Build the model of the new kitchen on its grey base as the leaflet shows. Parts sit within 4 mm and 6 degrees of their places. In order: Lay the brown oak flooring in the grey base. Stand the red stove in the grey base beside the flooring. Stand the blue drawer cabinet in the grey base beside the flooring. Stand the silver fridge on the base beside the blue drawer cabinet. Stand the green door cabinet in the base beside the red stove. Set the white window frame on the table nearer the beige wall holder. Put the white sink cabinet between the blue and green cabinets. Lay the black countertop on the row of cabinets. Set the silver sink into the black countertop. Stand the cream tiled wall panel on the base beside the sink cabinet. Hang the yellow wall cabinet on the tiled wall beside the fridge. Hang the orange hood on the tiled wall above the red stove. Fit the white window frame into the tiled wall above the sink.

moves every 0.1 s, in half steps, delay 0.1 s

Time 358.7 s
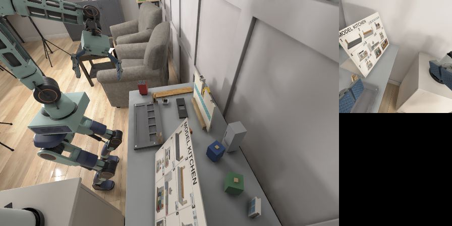C547 R428582374520552417422456455138e338522397

hold
E500510
E502535
E503563
E504582
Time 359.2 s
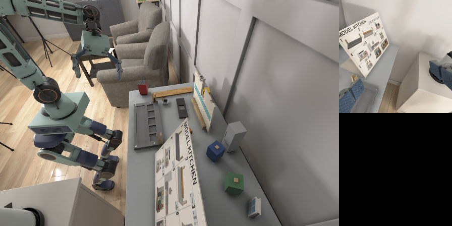C547 R428582374520552417422456455138e338522397

E504581
E503557
hold
hold
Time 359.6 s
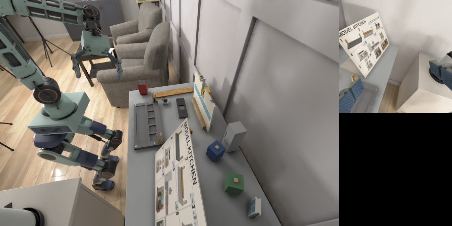C547 R428582374520552417422456455138e338522397

hold
hold
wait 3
R500494500
R500482500e500482500
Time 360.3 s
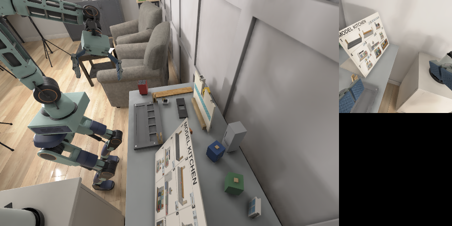C547 R428581374520552417422456455138e338522397

R500468500e500464500
R500458500e500456500
R500448500e498458498
R500448500e498458498
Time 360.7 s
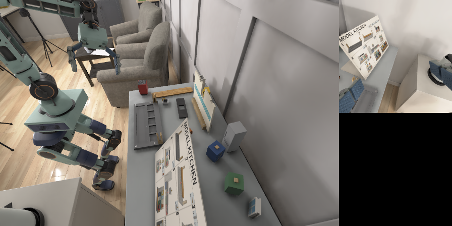C547 R428573374520552417422456455138e337516397

R500456500e500458500
R500462500e500458502
R500460500e500460500
R500460500e500460500
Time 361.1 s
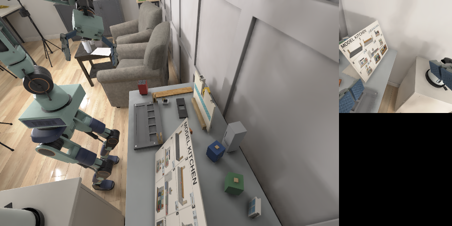C547 R428563374520552417422456455138e337507396

R500460500e500460500
R500462500e500460500
R500462500e500460500
R500466500e502460502
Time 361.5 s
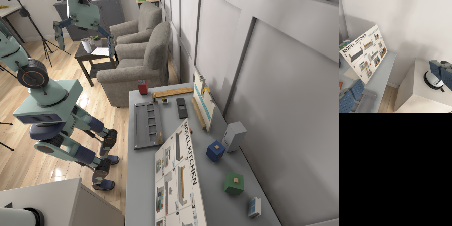C547 R428554374520552417422456455138e337498396

R500476500e504462502
hold
hold
hold
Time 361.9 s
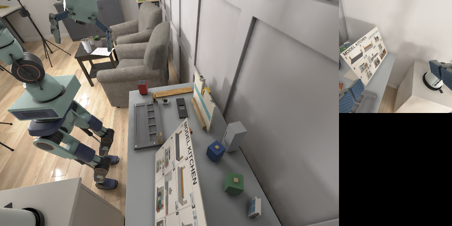C547 R428551374520552417422456455138e338491397

hold
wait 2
R498502498502502500500
R489510493506508499500
R477524489514516496500
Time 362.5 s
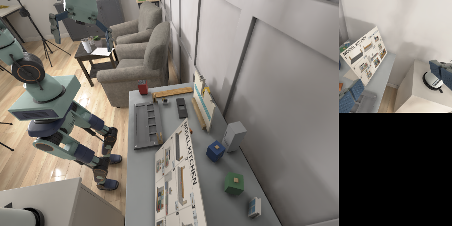C547 R428551374519552417422457455138e338491397

R464536486520526496500
R454546487526536495500
R445556490532544494500
R435562497535552492500
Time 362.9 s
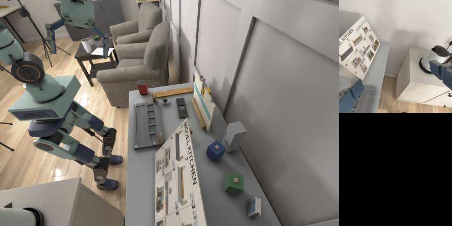C547 R421558371506563422413465465138e337491396

R462556504529546489500
R545540505506514485500
R620532508488482483500
R655536516482466484500
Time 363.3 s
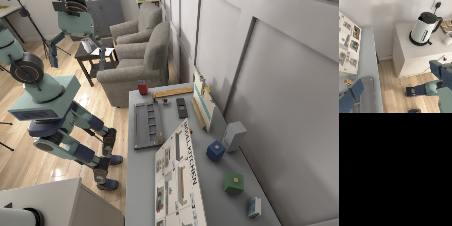C547 R417570371493575435404478485138e340491397

R669540531480452486500
R675550552481440490500e593518539
R674566578483432494500e596526529
R662586598490428499500e593532523
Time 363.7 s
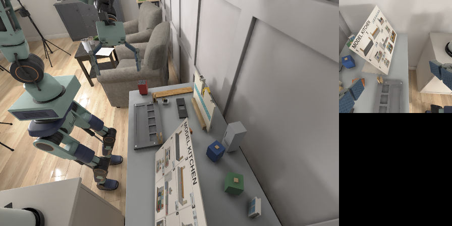C547 R453579378522565427411483457138e361494408

R647602620496426504500e591538520
R624618635503428508500e588544514
R597628642509430509500e583548506
R569632647513432511500e576550499
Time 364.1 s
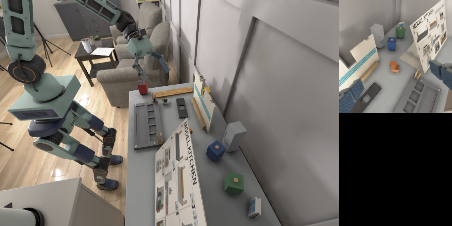C547 R484601401553564444444478421138e383503413

R543626644518438514500e570550494
R522616638520444514500e563550491
R507602628520450514500e555546490
R493586616519456512500e547544488
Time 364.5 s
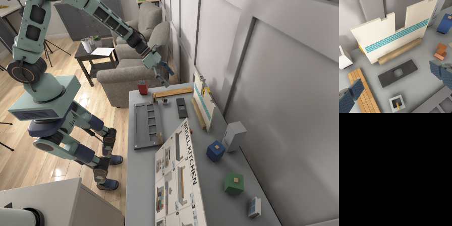C547 R495629431563575478485484402138e399514413

R487568596517464510500e539538485
R483552578515472508500e531532486
R487536558513478507500e523522489
R490522535509486505500e513514492
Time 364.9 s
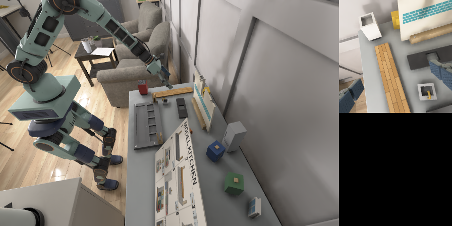C547 R493645452559581504512496401138e408523411

R494510519e505508495
hold
hold
hold
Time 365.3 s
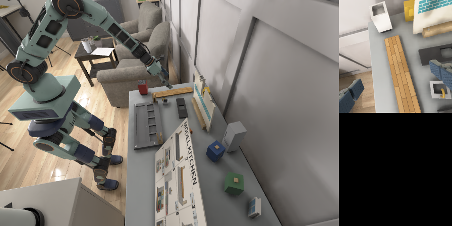C547 R492649457556582510518500402138e410525410

hold
R502510498500498500460
R502522496500498500460
R505544495500500500460
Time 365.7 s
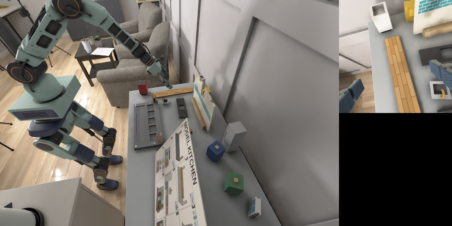C547 R492649457556582511518500402137e410526410

R510562497500502500460
R514566498500500500464
R516558500
R512540501
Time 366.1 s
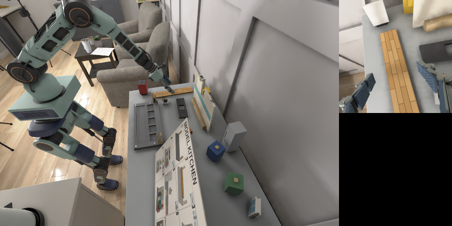C547 R494661456556582510518500402089e416534410

R506522501
R502510502
hold
hold
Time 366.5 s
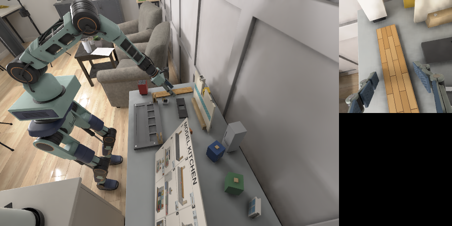C547 R496667457556582511519500402082e419540410

R500498500500500498460
R500498500500500500460
R500500500500500500460
R500500500500500500460
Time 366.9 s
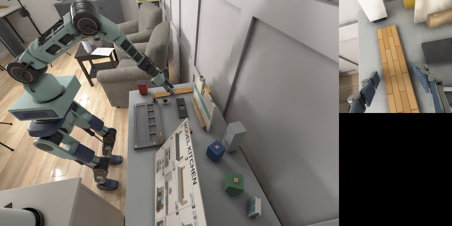C547 R496667457556582511519500402072e419540410

R500500500500500500460
R500500500500500500490
R500498500500500500490
R500486500500500500490
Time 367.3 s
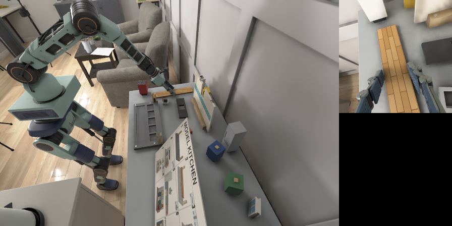C547 R496667457557582511519500402055e419540410

R500466500
R500436500
R500410500e460436501
R498396500
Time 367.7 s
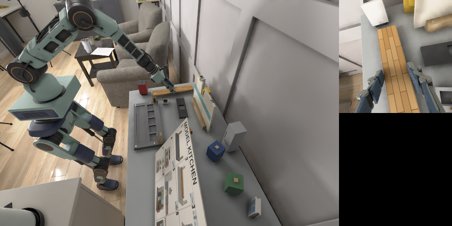C547 R496660457557582511519500402055e416534411

R495396495500504500500
R483414474500514500500
R466438452500526500500
R461464438500534500500
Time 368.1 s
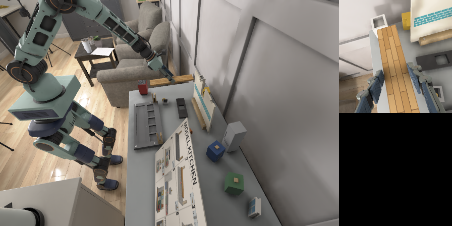C547 R494638454557582508514500401055e405519409

R460482436498536500500
R460492436498538500500
R458494436500540502500
R456498437500538502500
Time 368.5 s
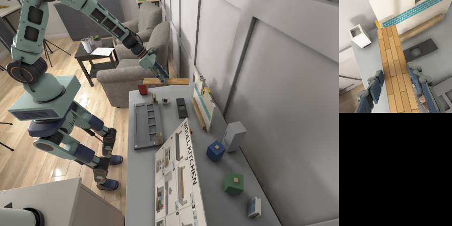C547 R485632440558581493487500401055e396511409

R456500437498538500500
R458502436498538500500
R458504436498538502500
R459508438500538502500
